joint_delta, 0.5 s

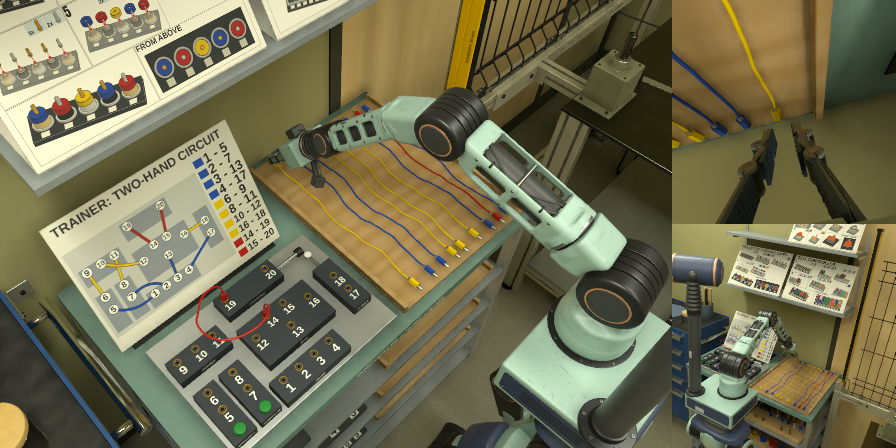R joints -6 64 -6 72 18 0 -10, 829 23 62, 70 -2 -72, 4 100 1, 23. Torso joints 388. Base. Camera -25 697 1208, 42 -44 -80, -71 -71 1

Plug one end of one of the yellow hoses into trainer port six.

R476538471490523471525500 B500500500
